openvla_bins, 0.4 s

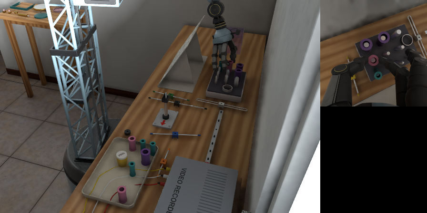R 373 -247 1664, 31 92 25, -70 40 -60, 24, tips 0 -26 176, 30 95 176, 0 22 178, -30 97 175. Camera 937, 0 -79 -61

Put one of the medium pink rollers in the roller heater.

128 134 132 128 128 128 16 128 128 128 128 128 128 128 128 128 128 128 128
